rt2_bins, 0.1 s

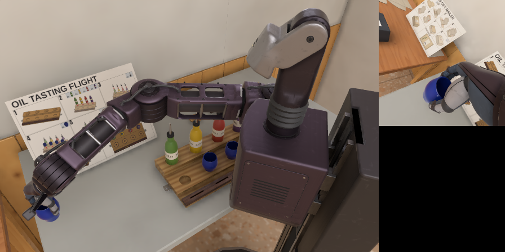R 549 190 156, 0 0 -100, 99 -15 0, 44, tips 13 10 104, 20 67 105, 6 67 105, -8 35 47, -18 35 43. Base. Camera 84 435 766, 25 -71 -66, -94 -34 0

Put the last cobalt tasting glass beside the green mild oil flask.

0 128 128 128 128 128 128 163 128 127 128 129 129 128 128 128 128 128 128 128 128 128 128 128 128 128
